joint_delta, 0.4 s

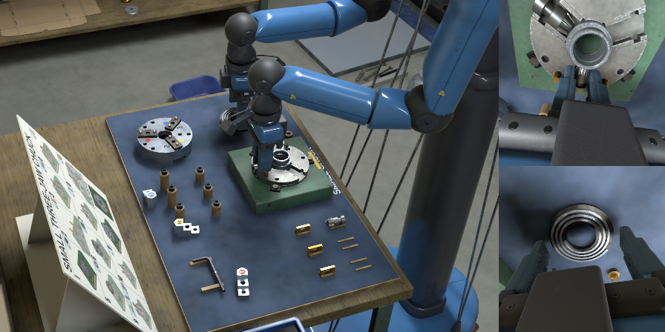R joints -2 -12 106 0 -95 12, 362 -206 44, 0 0 -100, -18 -98 0, 94. L joints -32 2 97 0 -100 -148, 393 19 76, -1 0 -100, 0 100 0, 19. Torso joints 828. Base. Camera 933 1249 1250, -29 -69 -66, -93 35 4

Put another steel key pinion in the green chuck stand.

R500501499500500500500 L500499499500504500515 B500500500
